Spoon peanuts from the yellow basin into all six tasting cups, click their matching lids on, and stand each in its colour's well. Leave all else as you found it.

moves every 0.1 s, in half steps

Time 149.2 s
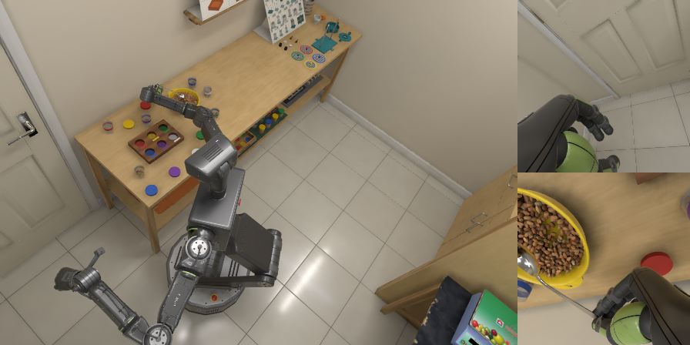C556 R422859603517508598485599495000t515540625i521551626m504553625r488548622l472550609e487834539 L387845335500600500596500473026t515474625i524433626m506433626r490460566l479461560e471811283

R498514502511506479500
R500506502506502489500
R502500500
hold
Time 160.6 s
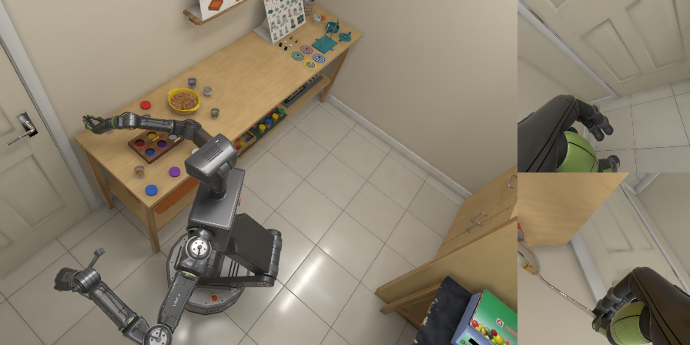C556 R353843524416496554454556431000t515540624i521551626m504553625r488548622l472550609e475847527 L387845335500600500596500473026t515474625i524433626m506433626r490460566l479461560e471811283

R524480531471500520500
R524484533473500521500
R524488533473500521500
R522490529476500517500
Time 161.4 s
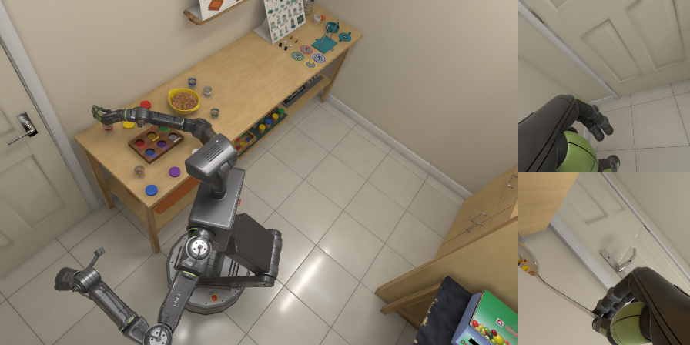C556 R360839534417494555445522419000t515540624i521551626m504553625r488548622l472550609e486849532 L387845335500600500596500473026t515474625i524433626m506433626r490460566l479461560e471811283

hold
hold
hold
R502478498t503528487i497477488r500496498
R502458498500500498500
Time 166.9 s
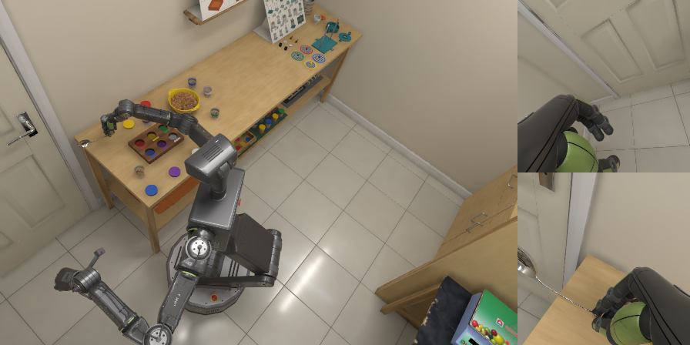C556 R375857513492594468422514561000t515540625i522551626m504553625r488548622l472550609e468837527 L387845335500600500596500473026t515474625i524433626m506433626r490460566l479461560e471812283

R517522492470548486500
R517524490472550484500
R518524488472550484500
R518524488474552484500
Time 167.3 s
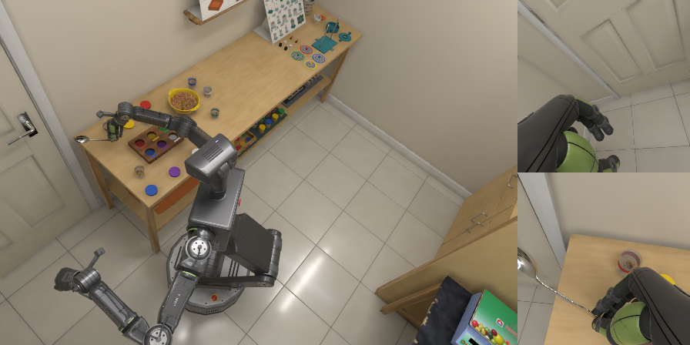C556 R378862510487587452452537579000t515540625i522551626m504553625r488548622l472550609e467841525 L387845335500600500596500473026t515474625i524433626m506433626r490460566l479461560e471811283

R520522488476552485500
R520522488480552483500t503528487m500498499
R520524488480554481500
R518524486482554482500
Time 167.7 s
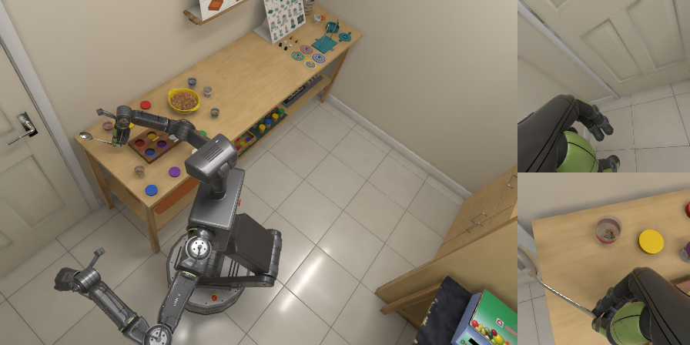C556 R382868507477580445491555583000t515540625i522551626m504553625r488548621l472550609e466844522 L387845335500600500596500473026t515474625i524433626m506433626r490460566l479461560e471811283

R518524486484552482500e495506491
R518528486486548484500e500496502
R515530490488542486500e503494506
R511538493491530489500e504500503
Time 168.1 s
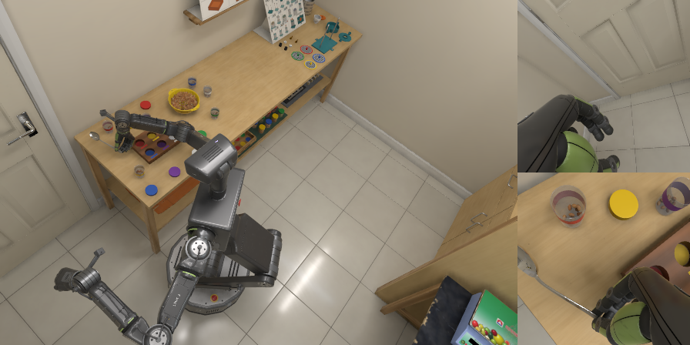C556 R385874504467578447527562574000t515540625i522551626m504553625r488548621l472550609e465845521 L387845335500600500596500473026t515474625i524433626m506433626r490460566l479461560e471811283

R508542497495518493500e506514497
R504540499498508498500e507518495
R502532500
R502516500
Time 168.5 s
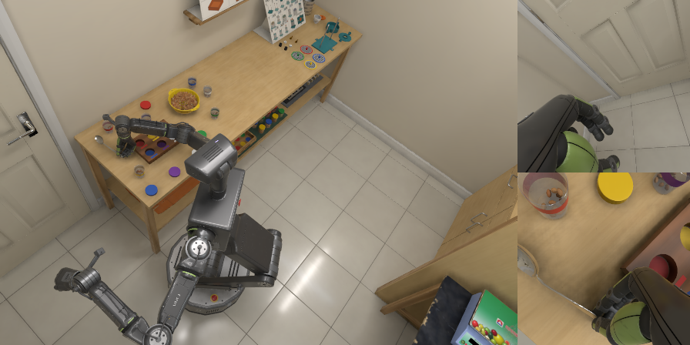C556 R385882503465578448535562570000t515540625i522551626m504553625r488547621l472550609e466848520 L387845335500600500596500473026t515474625i524433626m506433626r490460566l479461560e471811283

hold
hold
R511498491
R520498485
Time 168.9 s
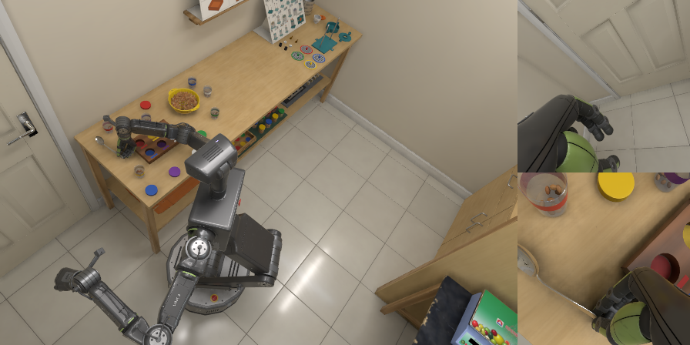C556 R386884502465578448535562570000t515540625i522551626m504552625r488547621l472550609e467848520 L387845335500600500596500473026t515474625i524433626m506433626r490460566l479461560e471811283

R517498490
hold
hold
hold
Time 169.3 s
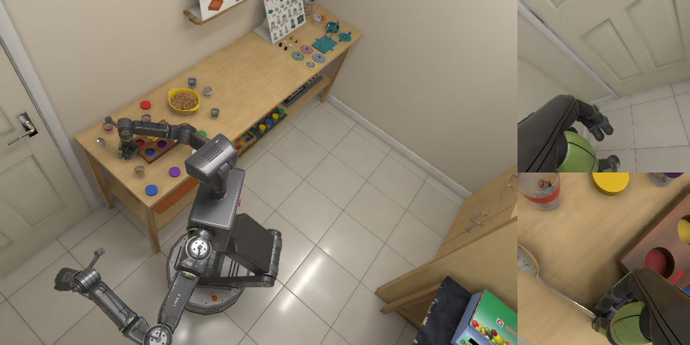C556 R388884501465578448535562570000t515540625i522551626m504552625r488547621l472550609e468849521 L387845335500600500596500473026t515474625i524433626m506433626r490460566l479461560e471811283

R500494500t501515495i498488495r500498499
R502492500t499500500i500499500m500501500r500500501
R502492500t500498500i500502500m500502500r500502500l500502500
R504490503t500496500i500504500m500505500r500504500l500505500
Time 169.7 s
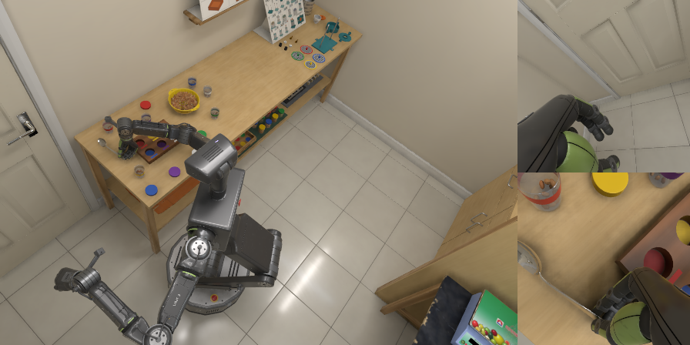C556 R388882501465578448535562570001t515538625i522554626m504554625r488548622l472551609e468849521 L387845335500600500596500473026t515474625i524433626m506433626r490460566l479461560e471811283

R505484507t500491499i500510500m500510500r500517501l500511500
R510476513t500488499i500514499m500511501r500514501l500515500e506482515
R512464516t500492499i499510499m500508500r500509500l500510500e507470523
R512452516t500497500i499504499r500505499l501507500e505460527
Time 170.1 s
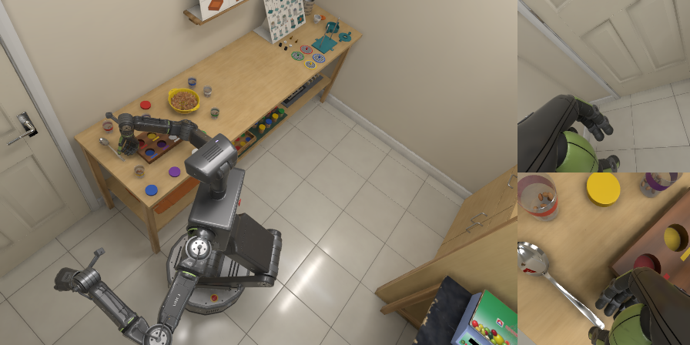C556 R389878503465578448535562570022t515528624i522566625m504564625r488562622l472564609e469845524 L387845335500600500596500473026t515474625i524433626m506433626r490460566l479461560e471811283

R509436509m500501500l500504500e499444526
R504422503i500499500r500503500e495432524
R502426500e492436517
R502444500e495456509
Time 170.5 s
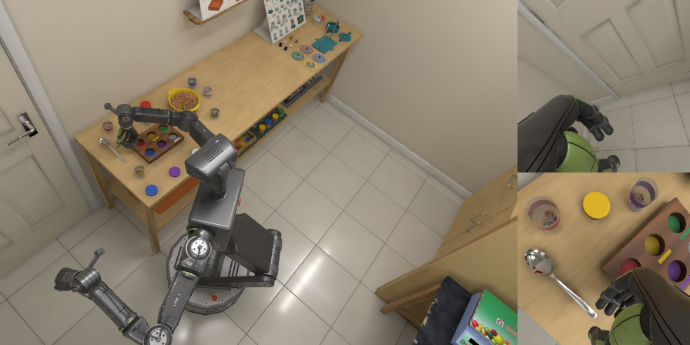C556 R390862504465578448535562570023t515528624i521566625m504565625r487565622l472568610e468833529 L387845335500600500596500473026t515474625i524433626m506433626r490460566l479461560e471811283

R502468500e496476503
R502488500
hold
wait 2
Rt500496501i500506502m500502501r500499499
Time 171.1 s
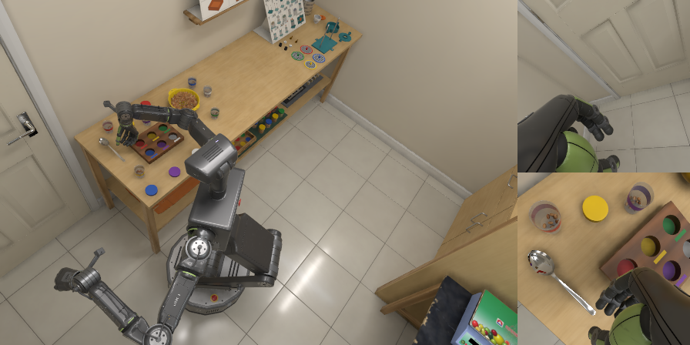C556 R390859504465578448535562570023t515528624i521565625m504565625r487566622l472568610e468829529 L387845335500600500596500473026t515474625i524433626m506433626r490460566l479461560e471811283

Rt499484502i501516503m500513502r501489493l502494498
Rt500472501i502530501m501525502r502475473l505480488
Rt500468498i502530498m502530500r502477458l507471469
Rt501474497m502528498r501488459l505478459
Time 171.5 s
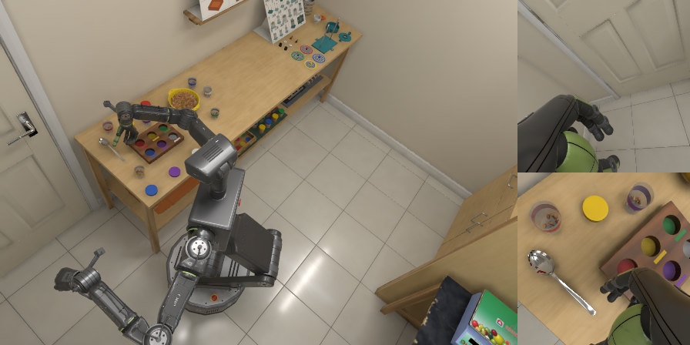C556 R390859504465578448535562570083t515498625i523598626m505593627r490539586l479541588e468829529 L387845335500600500596500473026t515474625i524433626m506433626r490460566l479461560e471811283

Ri501512497r500499476l501492465
Rr501500490
Rr501500498l500501493
Rr500500498
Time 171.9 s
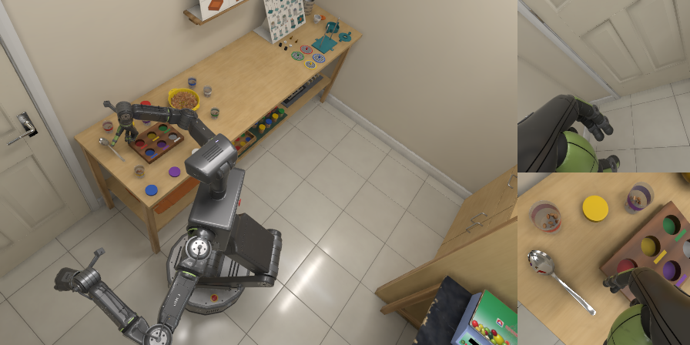C556 R390859504465578448535562570096t515488623i524606624m506606626r490540570l479539561e468829529 L387845335500600500596500473026t515474625i524433626m506433626r490460566l479461560e471811283

R503498508500498500500t500513501i500492501m500492499r500501496
R504502529506492501500t500515501i500488501m500489499e511484511
R507504551512484500500t500508501i500487501m500488500e518474518
R510506574516476498500t499505500i500496500m500494500e520476519
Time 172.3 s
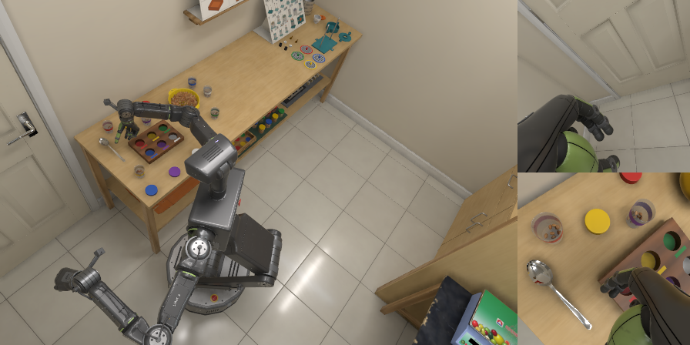C556 R391860512470581450529558576079t515500624i524593626m506594625r490541566l479539560e470827531 L387845335500600500596500473026t515474625i524433626m506433626r490460566l479461560e471811283

R511508586518472498500t500503500m500499500
R508508590520470501500t500509500i500499500m500498500r500500499l500501499
R511510588520470499500t500502500i500501500m500499500
R511508586520472499500t500499500i500498500m500498500
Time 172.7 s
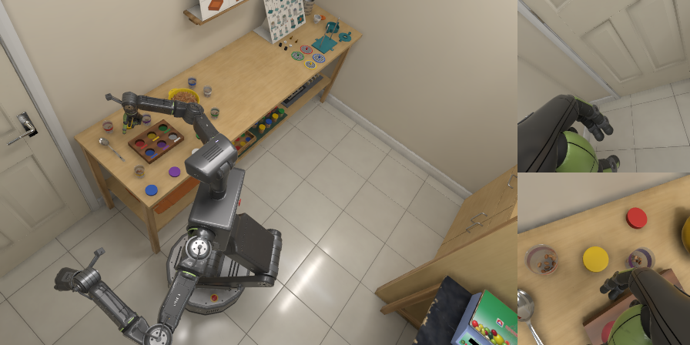C556 R393863531482588457511545588072t515506624i524593626m506592625r490541566l479539559e474824535 L387845335500600500596500473026t515474625i524433626m506433626r490460566l479461560e471811283

R511508586520472499500i500498500
R511510586522470499500
R511510586522470501500r500500501
R511510586520470501500
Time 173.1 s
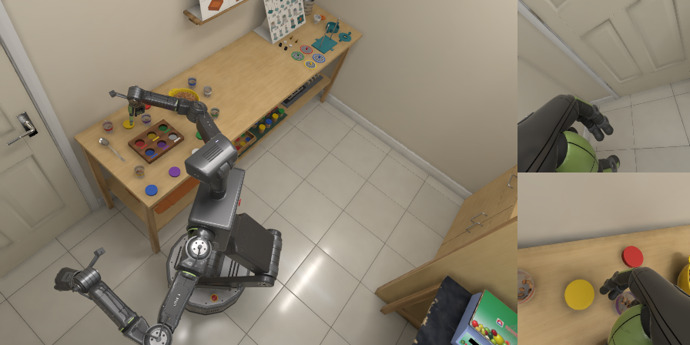C556 R395865548489594467493533594073t515503624i524591626m506592625r490541566l479540559e479823537 L387845335500600500596500473026t515474625i524433626m506433626r490460566l479461560e471811283

R511510586520472499500
R511510586522472499500
R513510586522470501500
R513508586520470501500
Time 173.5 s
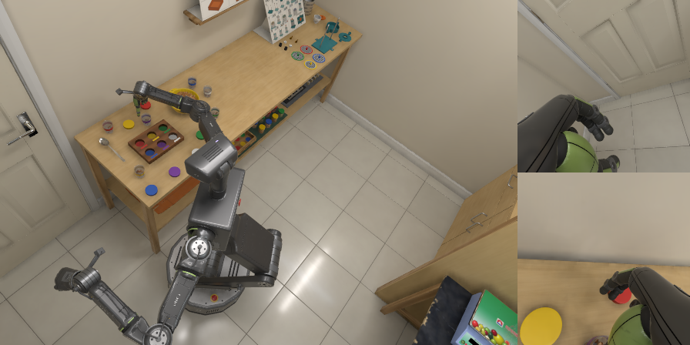C556 R398869570497598481469517594073t515503624i524591626m506592625r490541566l479540559e482823539 L387845335500600500596500473026t515474625i524433626m506433626r490460566l479461560e471811283

R511508586520472499500
R511510584522472499500
R510510580520472501500
R509506568516476500500
